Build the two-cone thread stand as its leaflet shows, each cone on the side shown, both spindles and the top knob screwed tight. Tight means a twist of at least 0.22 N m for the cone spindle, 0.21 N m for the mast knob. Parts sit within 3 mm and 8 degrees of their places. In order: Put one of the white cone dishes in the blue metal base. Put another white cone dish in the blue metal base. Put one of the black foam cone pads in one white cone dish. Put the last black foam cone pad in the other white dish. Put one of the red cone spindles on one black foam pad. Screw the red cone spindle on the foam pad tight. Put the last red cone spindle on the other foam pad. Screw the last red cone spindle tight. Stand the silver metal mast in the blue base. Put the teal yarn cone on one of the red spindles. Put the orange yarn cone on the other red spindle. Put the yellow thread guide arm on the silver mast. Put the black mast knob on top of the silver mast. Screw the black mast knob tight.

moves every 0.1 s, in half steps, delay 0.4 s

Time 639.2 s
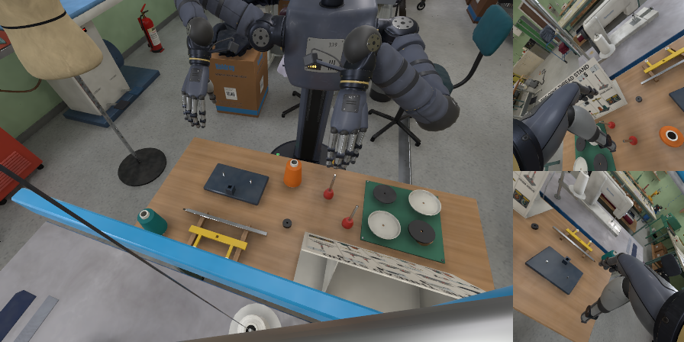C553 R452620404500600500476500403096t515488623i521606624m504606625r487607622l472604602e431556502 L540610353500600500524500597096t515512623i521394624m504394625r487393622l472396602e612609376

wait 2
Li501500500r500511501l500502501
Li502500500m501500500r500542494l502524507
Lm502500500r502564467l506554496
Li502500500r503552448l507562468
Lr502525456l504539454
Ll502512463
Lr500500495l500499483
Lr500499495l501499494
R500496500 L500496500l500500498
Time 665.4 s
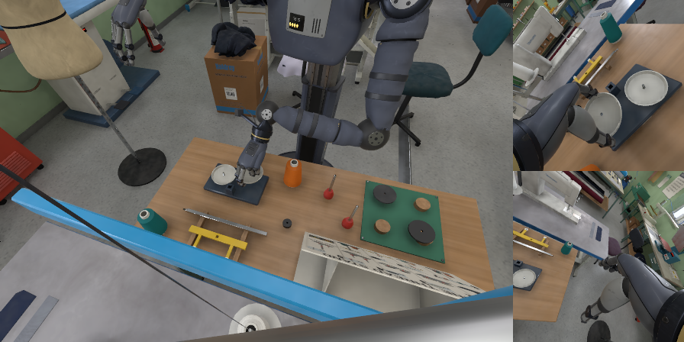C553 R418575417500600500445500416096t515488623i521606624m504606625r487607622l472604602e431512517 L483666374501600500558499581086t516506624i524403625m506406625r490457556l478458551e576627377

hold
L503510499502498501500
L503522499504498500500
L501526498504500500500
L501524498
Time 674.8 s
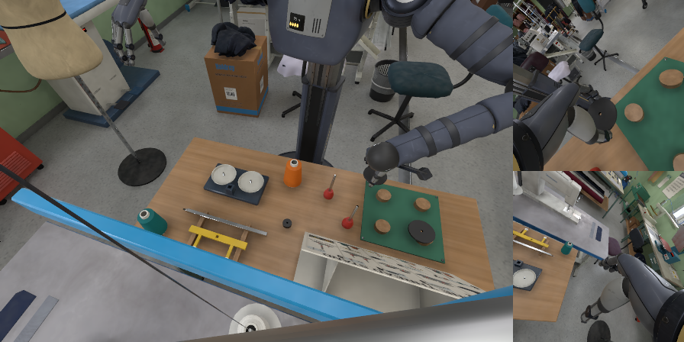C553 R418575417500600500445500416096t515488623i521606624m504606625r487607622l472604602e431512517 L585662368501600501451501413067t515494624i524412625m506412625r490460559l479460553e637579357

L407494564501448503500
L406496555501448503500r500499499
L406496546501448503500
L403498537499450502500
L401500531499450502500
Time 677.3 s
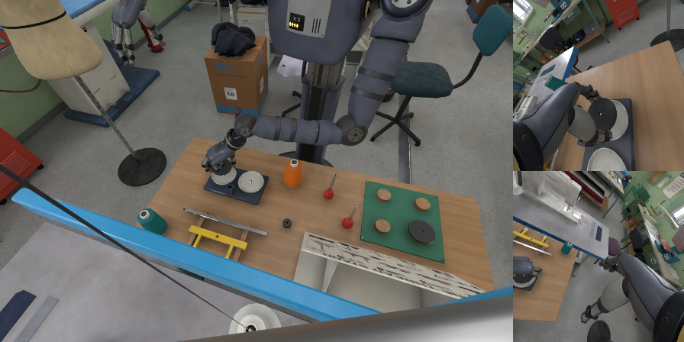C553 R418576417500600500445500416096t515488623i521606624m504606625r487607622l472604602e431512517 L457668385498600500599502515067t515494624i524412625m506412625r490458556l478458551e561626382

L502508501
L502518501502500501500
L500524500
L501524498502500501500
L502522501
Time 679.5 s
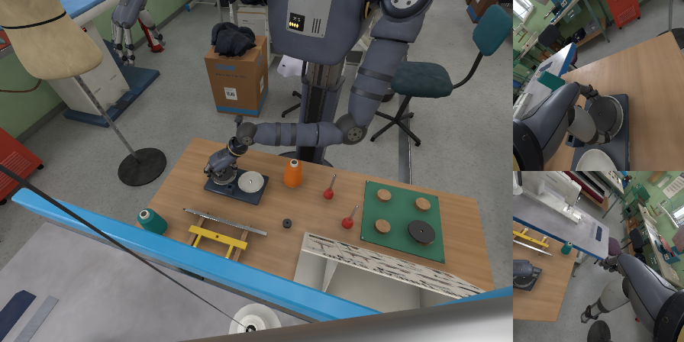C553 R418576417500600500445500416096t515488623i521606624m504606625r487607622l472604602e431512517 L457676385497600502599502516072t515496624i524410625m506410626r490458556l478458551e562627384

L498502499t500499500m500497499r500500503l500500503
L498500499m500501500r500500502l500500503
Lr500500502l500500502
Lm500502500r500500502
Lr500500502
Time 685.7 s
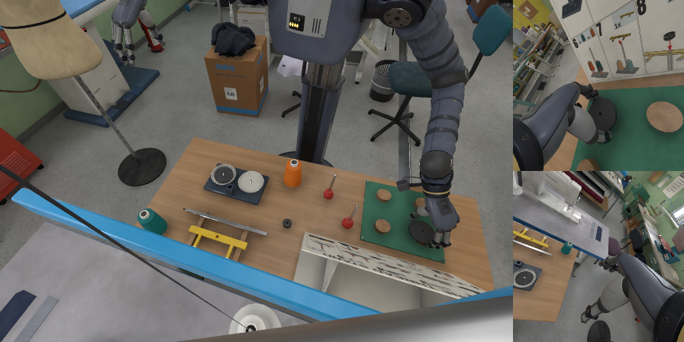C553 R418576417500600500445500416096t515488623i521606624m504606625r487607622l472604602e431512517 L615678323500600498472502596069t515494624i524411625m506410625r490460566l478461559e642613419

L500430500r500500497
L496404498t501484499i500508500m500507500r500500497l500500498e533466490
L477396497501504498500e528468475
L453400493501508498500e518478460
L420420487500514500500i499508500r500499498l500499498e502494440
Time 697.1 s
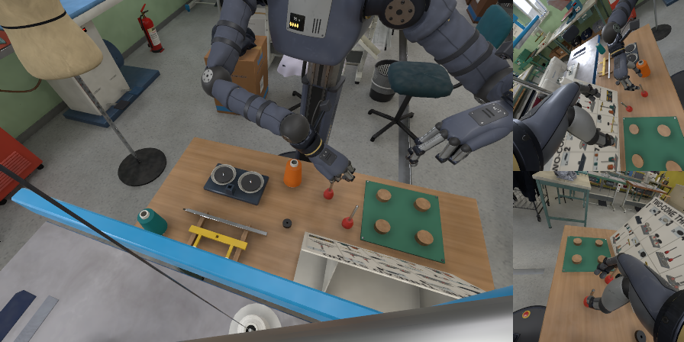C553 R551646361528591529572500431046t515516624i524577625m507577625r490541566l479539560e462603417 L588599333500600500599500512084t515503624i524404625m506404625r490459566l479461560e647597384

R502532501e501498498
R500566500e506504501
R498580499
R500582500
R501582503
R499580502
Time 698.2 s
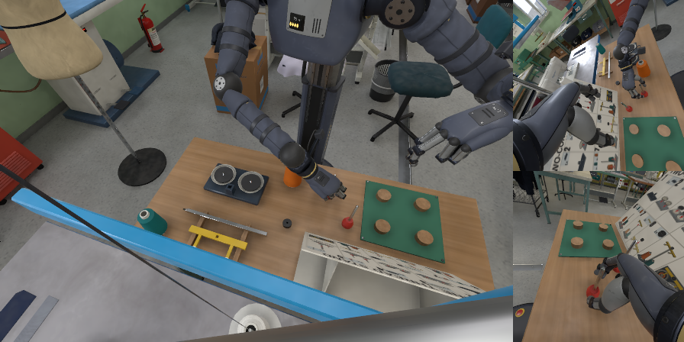C553 R552673361528591530572500431046t515516624i524577625m507577625r490541566l479539560e469610421 L588599333500600500599500512084t515503624i524404625m506404625r490459566l479461560e647597384

Rt500504500i500495500m500495500
Rt500504500i500495500m500495500
Rt500504500i500495500m500495500
Rt499500500i500497500m500495500
Rt500504499m499498499
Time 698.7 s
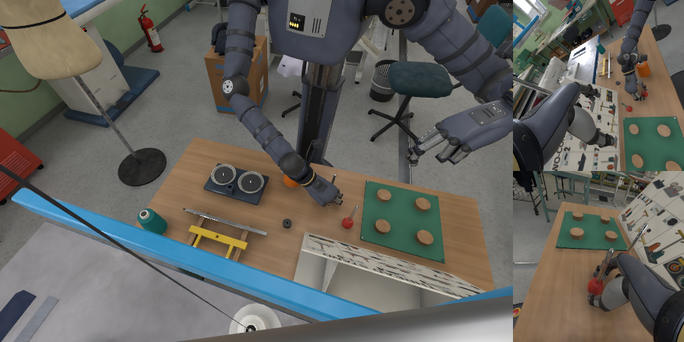C553 R552682361529591529572500431033t515522625i524570625m507571625r490541566l479539560e475614422 L588599333500600500599500512084t515503624i524404625m506404625r490459566l479461560e647597384

Rt501513497i499495498m499495498r500500497l500500498
Rt502521495i499492498m499493497
Rt502521494i499491497m499491497r500500497l501500497
Ri499489497r500500497
R499498502m500490497r500500497l501501497
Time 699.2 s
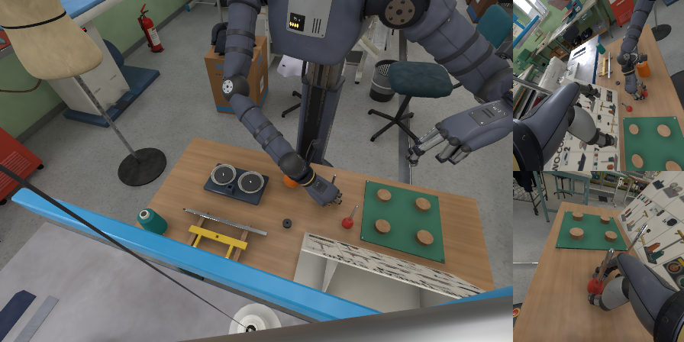C553 R552682361529591529572500431029t515523625i524567626m507568625r490541566l479539560e475614422 L588599333500600500599500512084t515503624i524404625m506404625r490459566l479461560e647597384

R499482502r500500497
R494462498t501516496i498491498m500491498r500500497l500500498e474482489
R473440486t501513497i499492498m499493498r500500497l500500498
R446428474t501515497l500500498
R415438461500502500500t501517496i499491498m500491497r500501498l500501498
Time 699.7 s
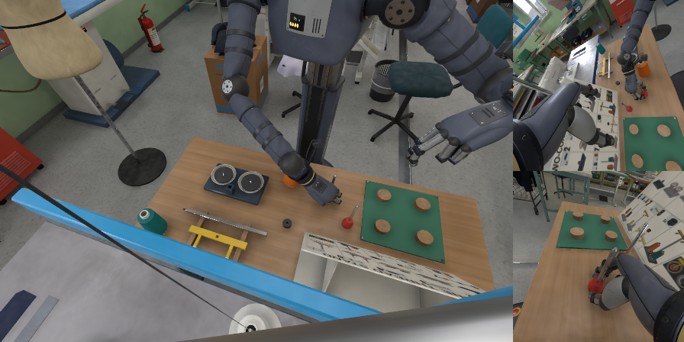C553 R551681361528591529572500431026t516526624i524567625m506568625r490540561l479540556e474614423 L588599333500600500599500512084t515503624i524404625m506404625r490459566l479461560e647597384

R393456451t501519495i498490497m500491496l500501498
R385468448501502498500t501520494i498489497m500490496r499501498
R383472449501504498500r499501499l500501499
R379476458500504500500r499501499e465470496
R377476473500504500500
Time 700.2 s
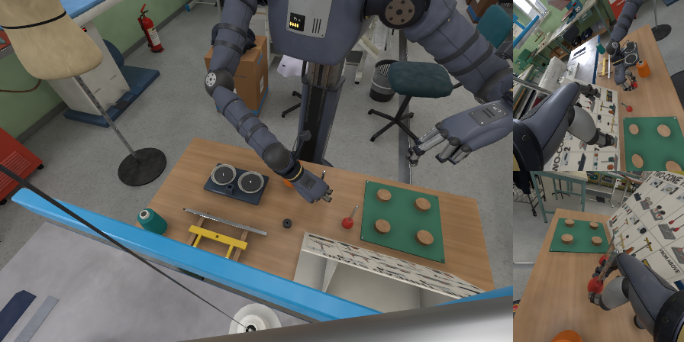C553 R537666354528592529571500430027t515525624i524567626m506567625r491541558l479541552e463607420 L588599333500600500599500512084t515503624i524404625m506404625r490459566l479461560e647597384

R374476498500504500500
R376480525500504500500
R384484552500504500500
R394486574500504500500e417494582
R406490590500504500500e417492595
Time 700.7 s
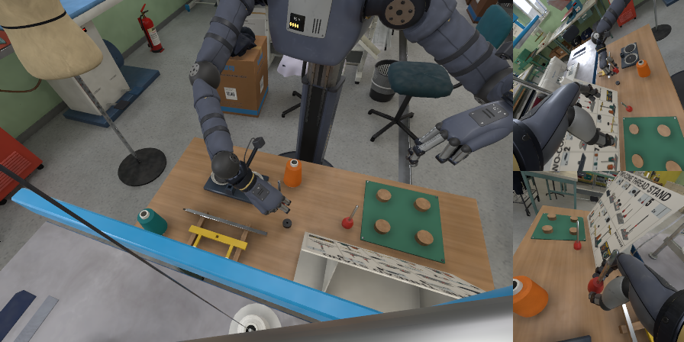C553 R500658343530591528568499427026t515525624i524566625m506567625r490542556l478542551e450599421 L588599333500600500599500512084t515503624i524404625m506404625r490459566l479461560e647597384

R415494600500504500500e429494604
R422504604e443496606
R428514602503502499500e459496600
R440532583503502499500e477502579
R457544560501502498500e490506552
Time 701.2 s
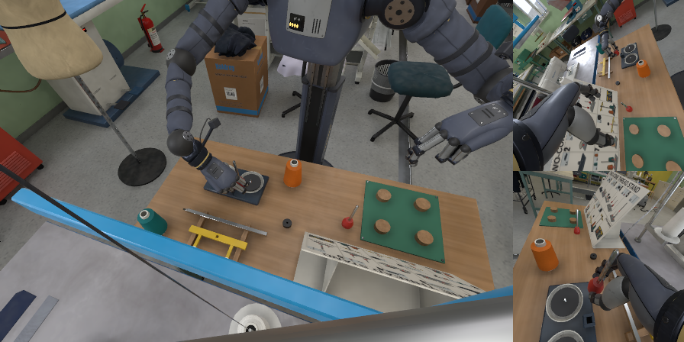C553 R473655361531592525566499424026t515525624i524566625m506567625r490542556l478542551e432598439 L587599333500600500599500512084t515503624i524404625m506404625r490459566l479461560e647597384

R475542533
R488530512 L501500498
R498516504
hold
hold
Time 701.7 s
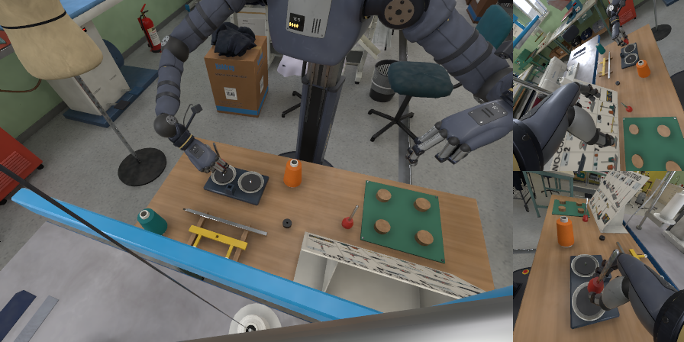C553 R457662383532591525564499423026t515525624i524566625m506567625r490542556l478542551e421598463 L587599333500600500599500512084t515503624i524404625m506404625r490459566l479461560e647597384

hold
hold
R501510498498500504500
R502520501498500506500
R501526503498500506500
R501526503496500505500
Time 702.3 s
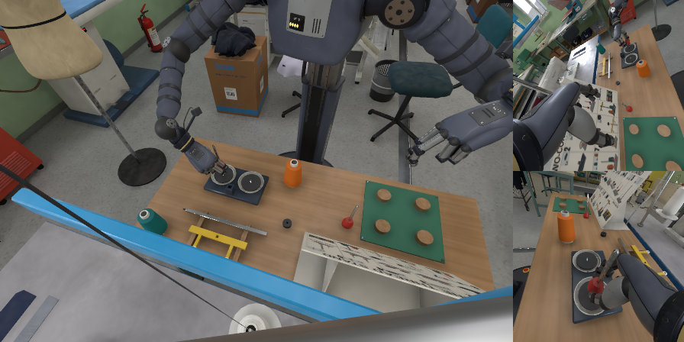C553 R456665384532591525564499423026t515525624i524566625m506567625r490542556l478542551e422599464 L587599333500600500599500512084t515503624i524404625m506404625r490459566l479461560e647597384

R502524501
R500520500499500502500
R498516499
R500510500
R500504500
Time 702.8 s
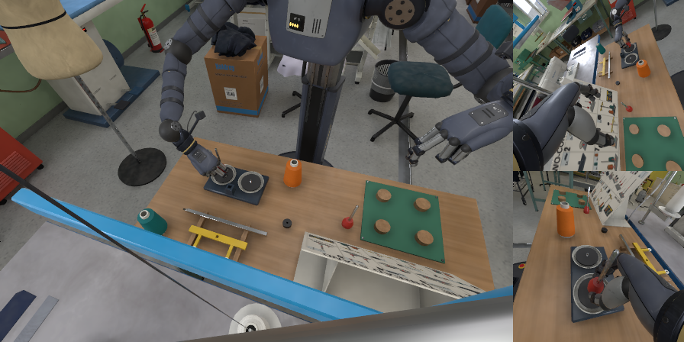C553 R456671384528593523564500423026t515525624i524566625m506567625r490542556l478542551e423601464 L587599333500600500599500512084t515503624i524404625m506404625r490459566l479461560e647597384

hold
hold
hold
hold
R500500500500508500500
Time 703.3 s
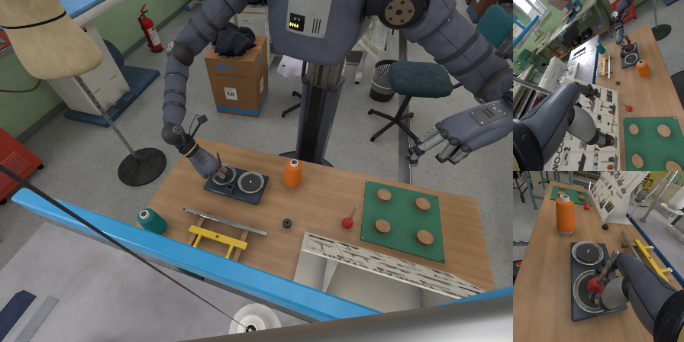C553 R456674384528593523564500423026t515525624i524566625m506567625r490542556l478542551e424603463 L587599333500600500599500512084t515503624i524404625m506404625r490459566l479461560e647597384

R500500500500518500500t503520494m500491497r500501499
R499500502500528500500
R499500502500536500500
R499500502500544500500
R498500504500552500500
R498500504500554500500
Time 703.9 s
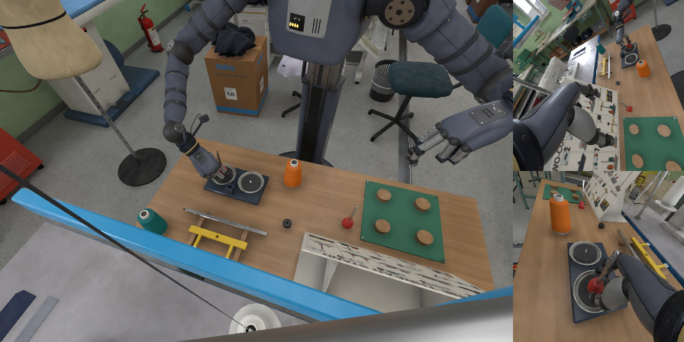C553 R456674384530593520556500417026t515525624i524566625m507567625r490542556l478542551e424603466 L587599333500600500599500512084t515503624i524404625m506404625r490459566l479461560e647597384

R498500504500554500500
R500500504500554500500
R500500504500554500500
R503500503500556500500
R503500503500554500500
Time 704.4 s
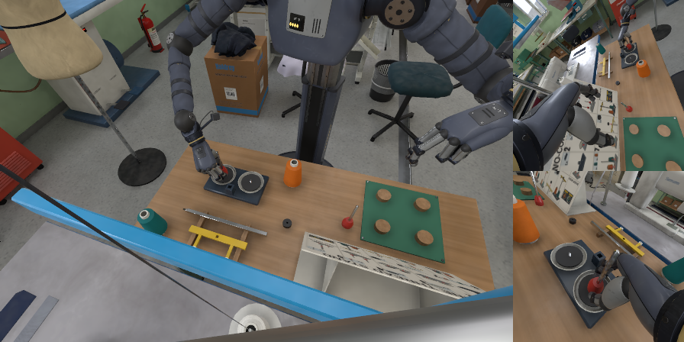C553 R456674384535593503509500400026t515525624i524566625m507567625r490543556l478542551e422601479 L588599333500600500599500512084t515503624i524404625m506404625r490459566l479461560e647597384

R501500503500546500500
R501500503500536500500t503515496i499492498m499493497
R500500500500522500500t501505499i500497499m500497499
Rt500499500i500501500m500501500
Rt500498500i500502500m500502500
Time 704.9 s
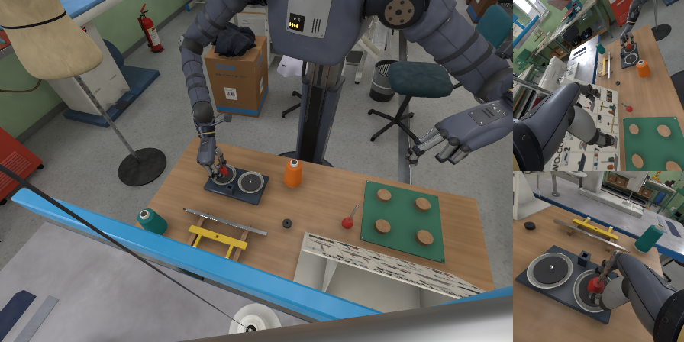C553 R456674385533593487465500407026t514525624i524566625m507567625r490543556l478542551e428608489 L587599333500600500599500512084t515503624i524404625m506404625r490459566l479461560e647597384

R500502500501496498500t501497500i500504500m500503500
R499504502496484489500t501497500i500504500m500504500
R497506501493472482500
R508504497495466487500t500499500i500503500r500499502l500500502
R519500495498464495500r500498506l500499503
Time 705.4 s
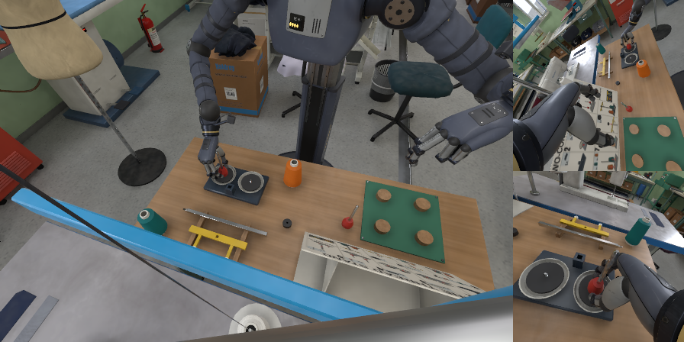C553 R456674384532593482453500412031t514523624i524568625m507569625r490543556l478542551e434613492 L587599333500600500599500512084t515503624i524404625m506404625r490459566l479461560e647597384

R526500509501464498500r500499505
R522500525500464500500r500499503l501498505
R492500518500468500500r500500502e477468483
R466502507502470501500r500500502l501499504e489484480
R448502499500468500500m499496499r500500502l500500502
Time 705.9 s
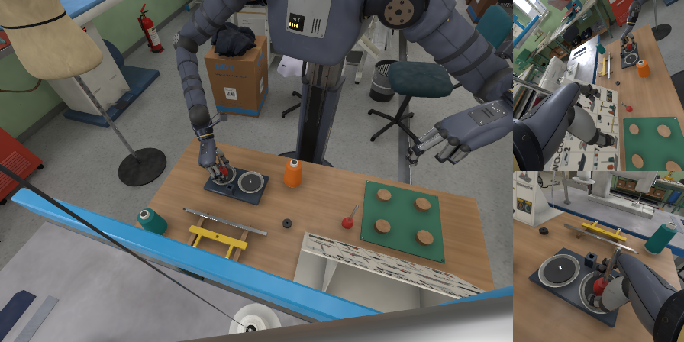C553 R460675384544589491480500402037t515520624i524573625m507573625r490541559l478541553e425605486 L587599333500600500599500512084t515503624i524404625m506404625r490459566l479461560e647597384

R437502499500466500500m498493498r500500502
R452500481500466500500m499492498
R487500449500464500500i498492499m500498499r500500502
R523498451500464500500m500501500
R547498488502464501500i499499500m500502501
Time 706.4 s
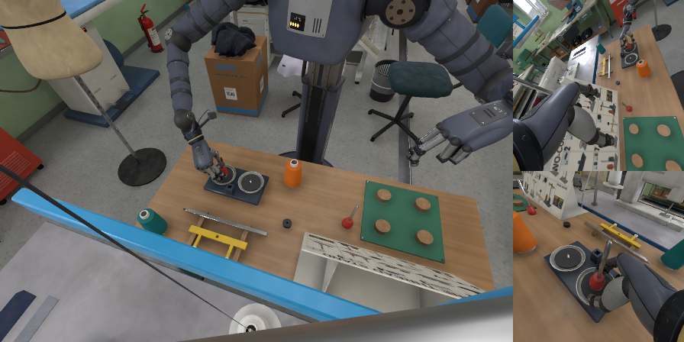C553 R454675387545589505511500401042t515520624i525578626m507576626r490541563l479539558e420599480 L588599333500600500599500512084t515503624i524404625m506404625r490459566l479461560e647597384

R554500517502464501500i500501500l501499501
R561500526500464500500t503502500
R541502535498468499500t506506500
R497500547500476500500t505508500
R466500533503486499500t502503500
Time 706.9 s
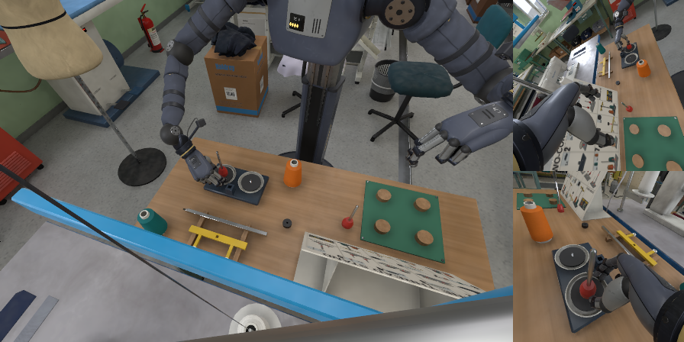C553 R455675381540589520544500410040t510517624i523572625m506573625r490541565l478540559e424602465 L587599332500600500599500512084t515503624i524404625m506404625r490459566l479461560e647597384

R460500496501494498500t500501500e498492480
R455502472t499499500
R446502468m499494498
R463502464i499496500m499493498
R503500453i498491499
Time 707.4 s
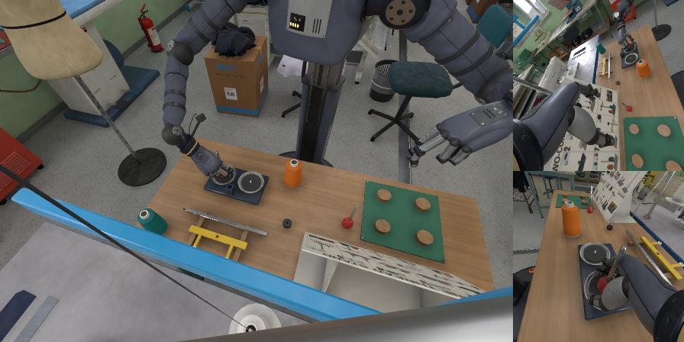C553 R458675389535589530564500423038t516522624i524573625m507576626r490541566l479539560e424602465 L588599333500600500599500512084t515503624i524404625m506404625r490459566l479461560e647597384

R536500468m500500501
R543500508i500499500m500501500
R542500534i500501500
R551502539m500501500
R537502540t507505500e487498536
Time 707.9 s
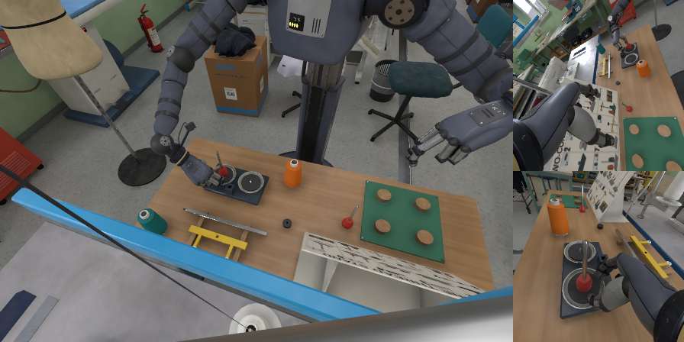C553 R453675378536589529564500423036t515521624i523572625m506572625r490541566l479539560e427602454 L587599333500600500599500512084t515503624i524404625m506404625r490459566l479461560e647597384

R495500546t506508500
R465498531t501503500
R460500496t499500500
R455502472
R444502467m499494499
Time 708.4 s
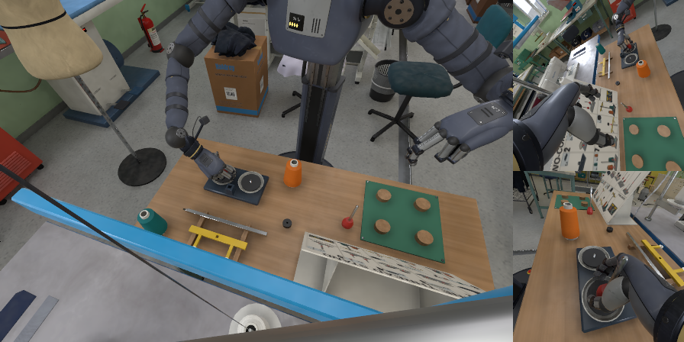C553 R461675387535589529564500423038t515520624i523573625m506573625r490541566l479539560e425603461 L587599333500600500599500512084t515503624i524404625m506404625r490459566l479461560e647597384

R463502464m499493498
R503502453i499491499m500497499
R534500467i500495500m501500500
R543498508i500499500m500501500
R542500534i500501500
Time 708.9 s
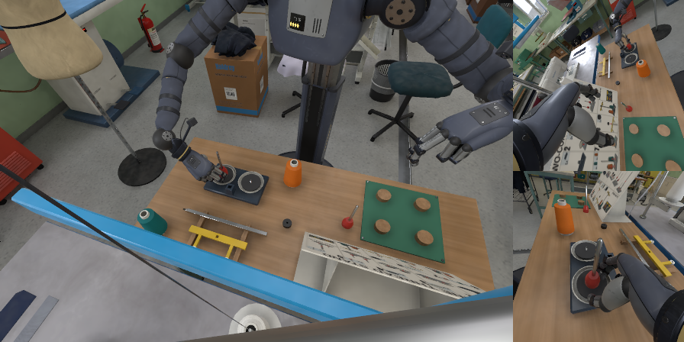C553 R451675383535589529564500423040t515521624i524579626m506573625r490541566l479539560e425602459 L588599333500600500599500512084t515503624i524404625m506404625r490459566l479461560e647597384

R549502537m500501500e489500536
R537502540t507506500
R497500547t506508500
R465500531t502503500
R459500495t499500500
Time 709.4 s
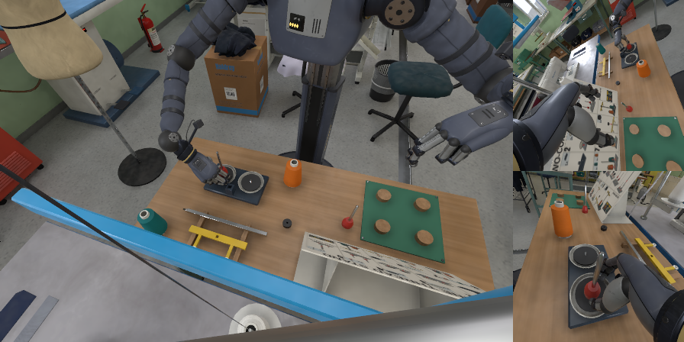C553 R458675383535589529563501423042t510515624i524572625m506571624r490541566l479539560e426603457 L587599333500600500599500512084t515503624i524404625m506404625r490459566l479461560e647597384

R455500472
R446500468m498494499
R464502463m498492499
R503502453i498491499m499497499
R533500469i499495500m501500500
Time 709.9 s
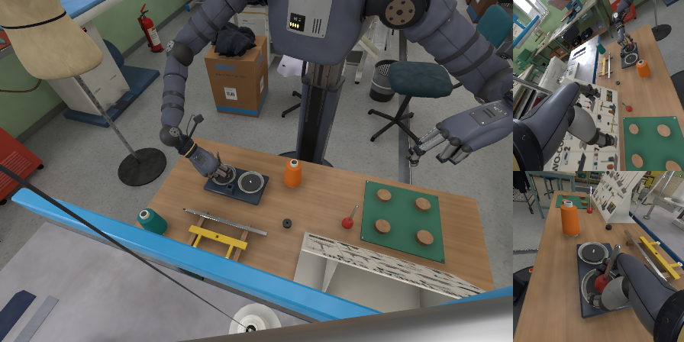C553 R456675387535589529564500423040t516521624i524574625m508579626r490541566l479539560e424602463 L588599333500600500599500512084t515503624i524404625m506404625r490459566l479461560e647597384

R543498508i500499500m501501500e494498513
R542500534
R549502537i500501500
R537502540t507505500i500501500
R495498546t506508500
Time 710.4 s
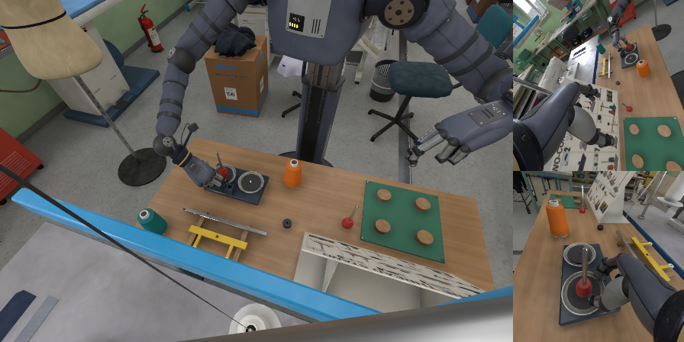C553 R455675378535589529563500423036t514521624i523572625m506572625r490541566l479539560e428603453 L587599333500600500599500512084t515503624i524404625m506404625r490459566l479461560e647597384

R465500531t502503500
R460502496t499500500
R455502472
R444500467t499499500m498495499
R464502463m498493499
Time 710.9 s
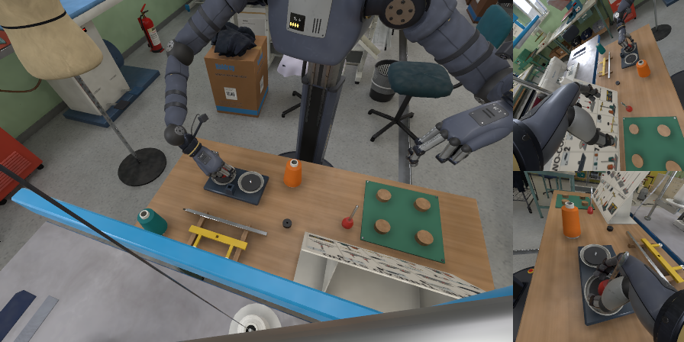C553 R459674389535589529563501422036t516521624i523573625m507572625r490541566l479539560e424602464 L588599333500600500599500512084t515503624i524404625m506404625r490459566l479461560e647597384

R505502454i499492499
R533500469i499495500m500499500e510500472
R541498507i500499500m501501500e494498513
R530498526e489500530
R517502521
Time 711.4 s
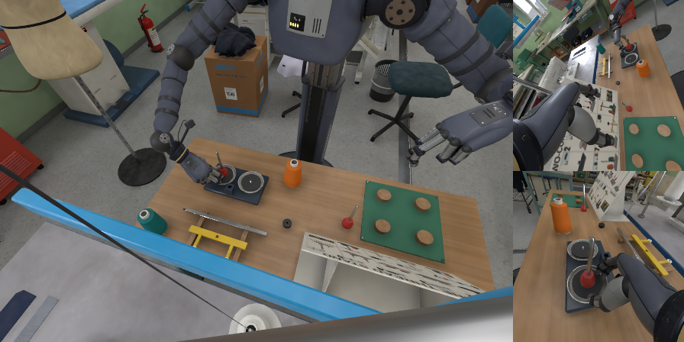C553 R451675381535589529563500423037t515521624i524574625m506572625r490541566l479539560e426602457 L587599333500600500599500512084t515503624i524404625m506404625r490459566l479461560e647597384

Rt506504500i500501500
Rt506505500
Rt506506500
Rt506507500
R507498499t505509500
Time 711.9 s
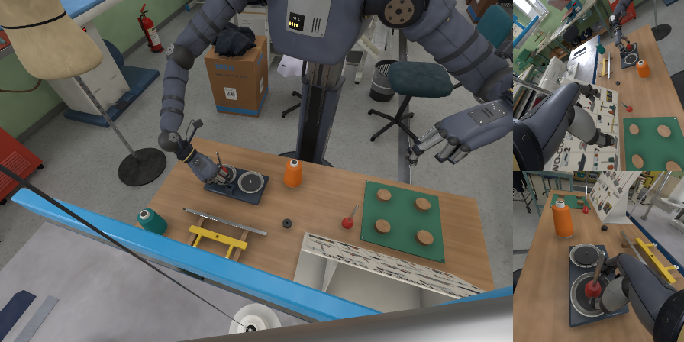C553 R457675382535589529563500423041t511517624i524572625m507573625r490541566l479539560e426602457 L587598333500600500599500512084t515503624i524404625m506404625r490459566l479461560e647597384

R523498508
R542500518t504510499
R522498534t504512499
R480498546
R458500521t498499500
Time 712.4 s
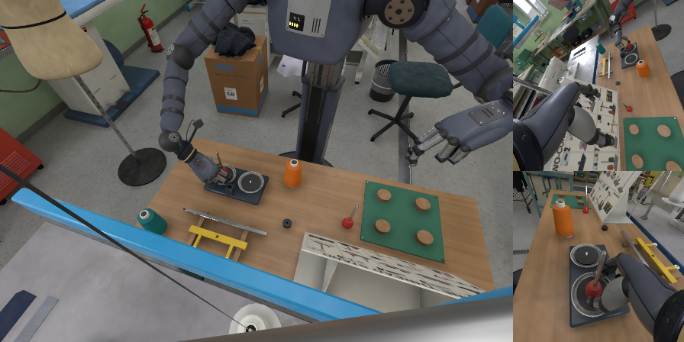C553 R458675383535589529563500423042t515516625i524573625m507573625r490541566l479539560e426602458 L587599333500600500599500512084t515503624i524404625m506404625r490459566l479461560e647597384

R460502487t497495500
R453502469t497494500
R447502466m498493498
R474502460m498493498
R515502454i499492499m499498500e514500454
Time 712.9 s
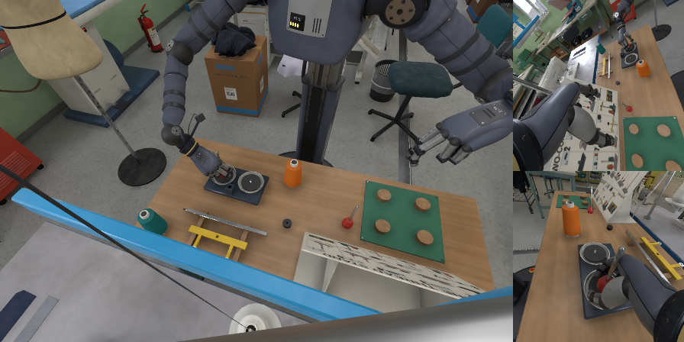C553 R457675389535589529564500423034t518526624i524573625m508577626r490541566l479539560e424602464 L588599333500600500599500512084t515503624i524404625m506404625r490459566l479461560e647597384

R539498480i500497500m500500501
R540498518i500499500m501501501
R543500536i500501500
R551502538
R528502541t507506500
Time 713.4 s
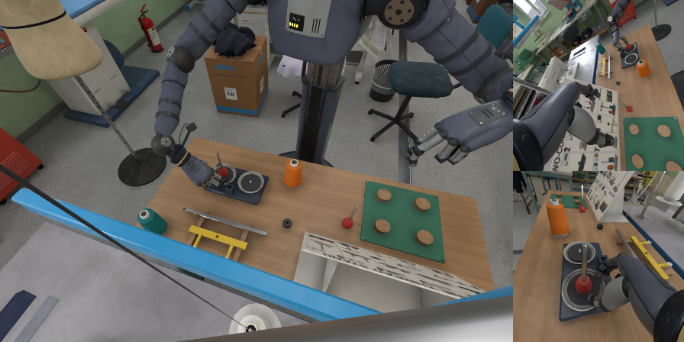C553 R453675378536589529563500423036t516521624i524572625m506571625r490541566l479539560e427602453 L587599333500600500599500512084t515503624i524404625m506404625r490459566l479461560e647597384

R483500545t504507500
R461500520t501502500
R460502487t499500500
R453502469m499498499
R446502468m498494498e505492459
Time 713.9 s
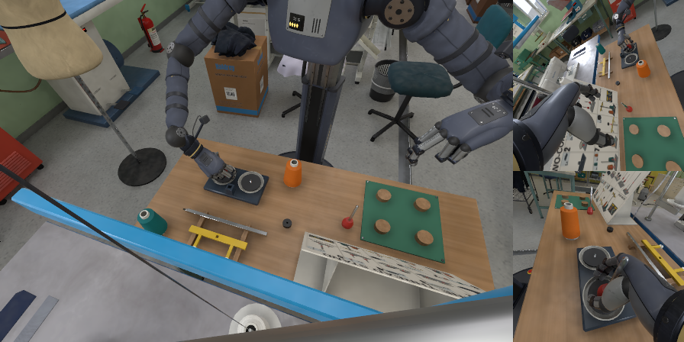C553 R461675388535589529563500423038t516520624i524573625m507573625r490541566l479539560e425603462 L588599333500600500599500512084t515503624i524404625m506404625r490459566l479461560e647597384

R474502460m499493498
R514502454i498492500m500498500
R539500480i499497500m500500501
R540498518i500499500
R543498536i500501500m500502500
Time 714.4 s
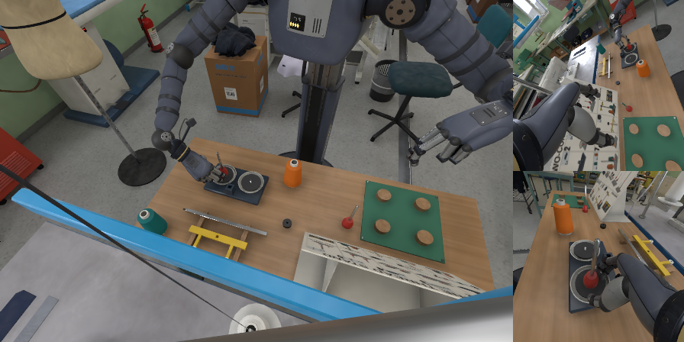C553 R450675383535589529563500423039t515521624i525577625m506573625r490541566l479539560e425602458 L588599333500600500599500512084t515503624i524404625m506404625r490459566l479461560e647597384

R551502538t505502501
R528502541t508506500i500501500
R483500545t505507500
R461500520t501502500e487488514
R460502487t499500500
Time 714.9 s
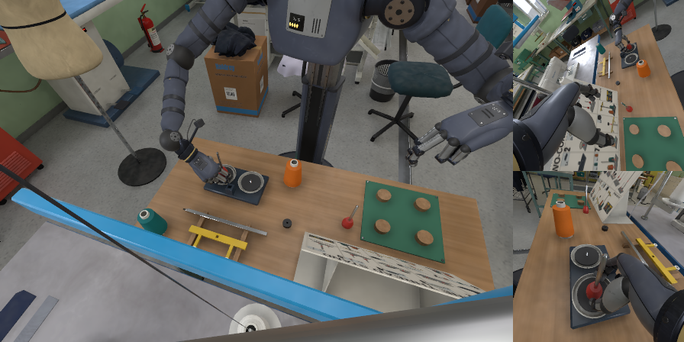C553 R459675383535589529563500423043t510515624i523572625m506572625r490541566l479539560e426602458 L587599333500600500599500512084t515503624i524404625m506404625r490459566l479461560e647597384

R450500470m500497500
R446502468t499499500
R475502461i499495500m499493499
R516502453i499492499m499498499
R538500477
